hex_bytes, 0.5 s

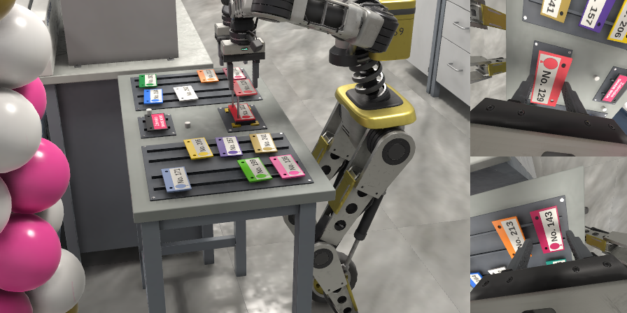R -15 711 2064, 0 100 -1, 98 0 21, 67. L 12 656 1709, 0 100 0, -98 0 -19, 55. Base. Camera 765, -1 46 89, 100 1 0

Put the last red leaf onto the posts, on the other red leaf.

8008008008008008006397168018488008008008DA800800800
